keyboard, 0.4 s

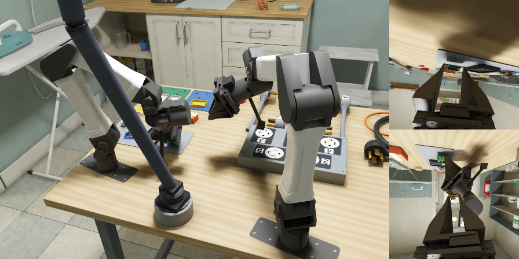R 15 539 883, -88 44 18, -10 20 -97, 19. L -122 667 939, 17 69 71, -97 -2 25, 41. Camera 697, -4 55 83, 100 7 0

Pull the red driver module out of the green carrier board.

R> x4 L> a4 f13 w5 i2 q7 z15
